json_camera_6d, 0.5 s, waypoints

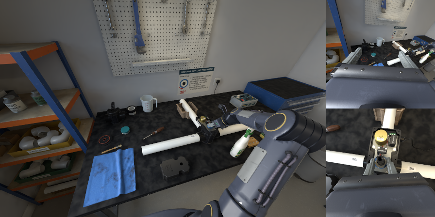R 345 113 810, -28 33 90, 88 -29 38, 33. L -424 110 253, 27 -42 87, 96 7 -26, 110. Base. Camera 744, 0 -80 -60
{"right": {"position": [0.345, 0.113, 0.810], "rotation": [-0.391, -0.896, 0.209, 0.875, -0.292, 0.385], "gripper": 0.033}, "left": {"position": [-0.424, 0.110, 0.253], "rotation": [-0.052, -0.903, -0.427, 0.962, 0.068, -0.263], "gripper": 0.110}, "base": [0.000, 0.000, 0.000]}

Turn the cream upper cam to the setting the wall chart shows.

{"right": {"position": [0.347, 0.113, 0.810], "rotation": [-0.528, -0.839, 0.135, 0.759, -0.394, 0.519], "gripper": 0.023}, "left": {"position": [-0.424, 0.111, 0.253], "rotation": [-0.053, -0.903, -0.427, 0.962, 0.068, -0.263], "gripper": 0.110}, "base": [0.000, 0.000, 0.000]}
